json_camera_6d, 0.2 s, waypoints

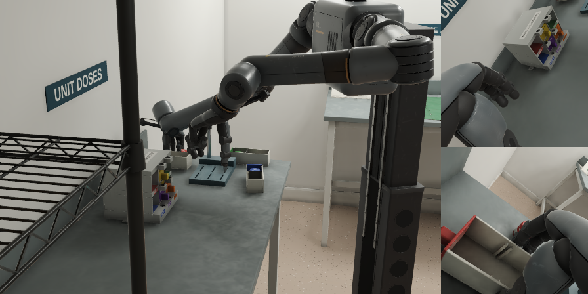R -184 32 2213, 0 95 31, 29 -30 91, 52, tips 16 11 124, 27 79 124, 6 80 124, -13 40 61. L -23 21 1404, 0 95 30, 73 21 -65, 72, tips 17 -2 124, 28 -91 125, 6 -91 124, -13 -40 66. Base. Camera 771, 0 -95 -31
{"right": {"position": [-0.184, 0.032, 2.213], "rotation": [-0.958, -0.088, 0.272, 0.286, -0.297, 0.911], "gripper": 0.052, "thumb": [0.016, 0.011, 0.124], "index": [0.027, 0.079, 0.124], "middle": [0.006, 0.080, 0.124], "ring": [-0.013, 0.040, 0.061]}, "left": {"position": [-0.023, 0.021, 1.404], "rotation": [0.683, -0.217, 0.698, 0.730, 0.209, -0.650], "gripper": 0.072, "thumb": [0.017, -0.002, 0.124], "index": [0.028, -0.091, 0.125], "middle": [0.006, -0.091, 0.124], "ring": [-0.013, -0.040, 0.066]}, "base": [0.000, 0.000, 0.000]}

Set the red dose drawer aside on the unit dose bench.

{"right": {"position": [-0.178, -0.006, 2.192], "rotation": [-0.987, -0.049, 0.151, 0.159, -0.307, 0.938], "gripper": 0.038, "thumb": [0.018, 0.035, 0.120], "index": [0.026, 0.067, 0.122], "middle": [0.006, 0.067, 0.121], "ring": [-0.013, 0.041, 0.058]}, "left": {"position": [-0.023, 0.022, 1.403], "rotation": [0.683, -0.217, 0.698, 0.730, 0.209, -0.650], "gripper": 0.073, "thumb": [0.017, -0.002, 0.124], "index": [0.028, -0.091, 0.125], "middle": [0.006, -0.091, 0.124], "ring": [-0.013, -0.040, 0.066]}, "base": [0.000, 0.000, 0.001]}
